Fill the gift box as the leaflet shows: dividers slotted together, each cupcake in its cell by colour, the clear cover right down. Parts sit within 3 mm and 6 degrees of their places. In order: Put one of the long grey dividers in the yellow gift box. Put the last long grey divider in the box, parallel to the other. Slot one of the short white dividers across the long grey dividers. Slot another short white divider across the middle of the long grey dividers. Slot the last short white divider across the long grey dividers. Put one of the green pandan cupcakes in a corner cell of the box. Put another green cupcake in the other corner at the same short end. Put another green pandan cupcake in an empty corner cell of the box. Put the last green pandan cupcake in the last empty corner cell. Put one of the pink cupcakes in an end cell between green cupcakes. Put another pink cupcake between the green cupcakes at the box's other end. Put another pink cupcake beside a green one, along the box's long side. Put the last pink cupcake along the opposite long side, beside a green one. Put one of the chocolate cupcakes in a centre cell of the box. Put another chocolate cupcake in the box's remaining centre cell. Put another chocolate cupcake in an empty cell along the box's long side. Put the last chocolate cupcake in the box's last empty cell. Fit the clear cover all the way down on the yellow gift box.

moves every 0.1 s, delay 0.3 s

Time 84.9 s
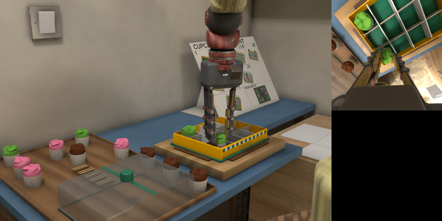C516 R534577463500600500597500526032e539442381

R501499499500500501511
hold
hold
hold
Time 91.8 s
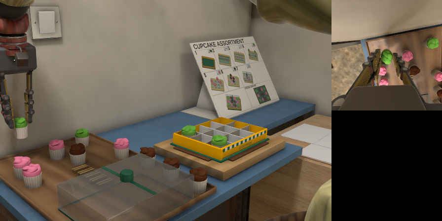C516 R411565466492599510581501559032e480469379

R551497514
R551497514
R552498514
R551498515
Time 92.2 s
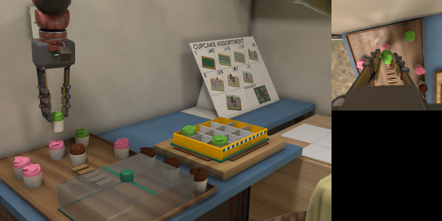C516 R432564473492599509581501559032e491461381

R551498514
R551498514
R551498514
R551498514
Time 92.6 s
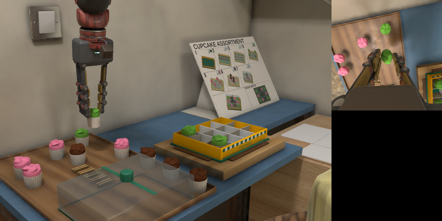C516 R455564480492599509581501559032e502456385

R551497515
R551497515
R551497515
R551498514
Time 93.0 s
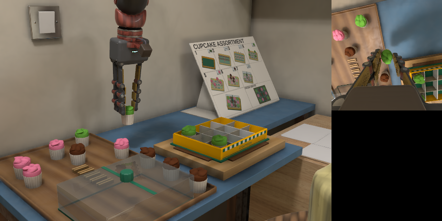C516 R477564487492599509581501559032e513455388

R551498514
R550498514
R550498514
R551498514
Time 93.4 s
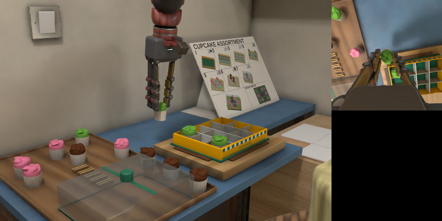C516 R499564494492599509581501559032e524456392

R550498514
R548497514
R542499511
R536499510
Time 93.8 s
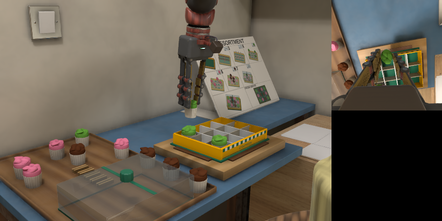C516 R521564501492599509581501559032e535459396

R526498507
R516498503
R508497500
hold
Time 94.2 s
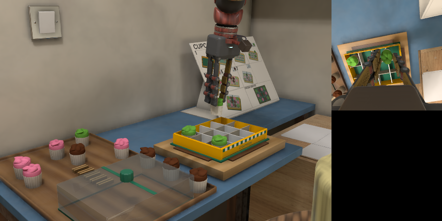C516 R540564507492599509581501559032e544465399

hold
hold
hold
R500505499
